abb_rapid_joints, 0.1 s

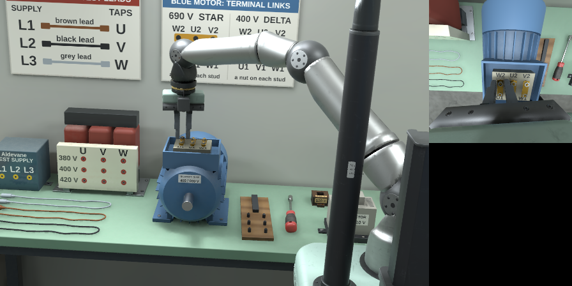R joints -42 47 21 57 -15 79 -128, 441 519 244, 0 0 -100, 14 -99 0, 17. Torso joints 514. Camera -1182 352 800, 94 5 -34, 6 -100 4
MoveAbsJ [-42.4,46.5,20.6,56.8,-15.1,79.2,-127.9], vmax, fine, tool0;
g_MoveTo 17.1;
Set_torso [513.6];

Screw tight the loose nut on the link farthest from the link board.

MoveAbsJ [-41.9,46.8,22.0,56.7,-16.2,79.3,-134.4], vmax, fine, tool0;
g_MoveTo 2.5;
